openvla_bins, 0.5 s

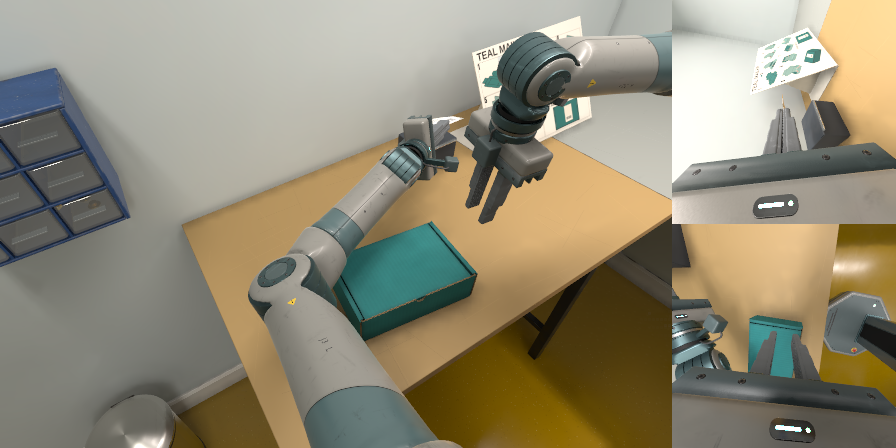R 253 -27 690, 2 64 77, 39 71 -59, 28. L 253 -232 932, 52 -51 69, 21 86 47, 0. Base. Camera 692, -6 -71 -71

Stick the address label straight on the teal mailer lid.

128 128 128 128 128 128 56 98 182 62 124 134 132 0 128 128 128
